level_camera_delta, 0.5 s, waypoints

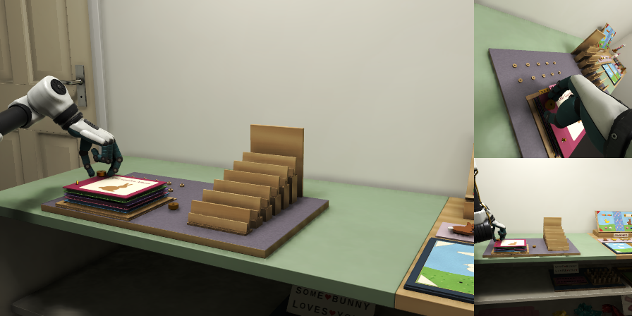R -345 322 1268, 0 100 1, 99 0 16, 30, tips 14 24 124, 23 69 126, 6 69 125, -10 40 65, -22 39 58. Base. Camera 400, 0 23 97, 100 1 0

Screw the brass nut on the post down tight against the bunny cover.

R500500501500501500478t502520495i499490497m499490497r500500498l501500499 B500500500
